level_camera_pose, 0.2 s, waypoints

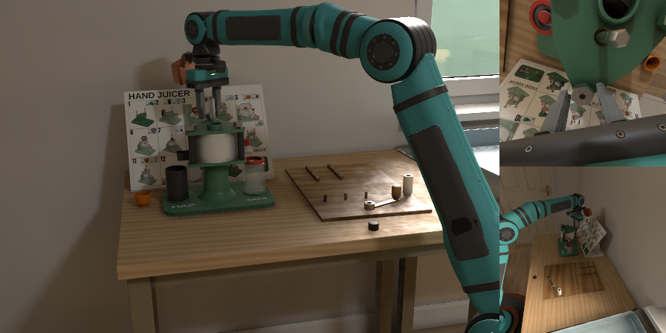R -118 280 1447, 1 100 0, -74 1 -68, 40. Camera 505, -1 29 96, 100 3 0
R471570612501600500426501432040

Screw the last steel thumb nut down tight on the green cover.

R470570612500600500483500401040
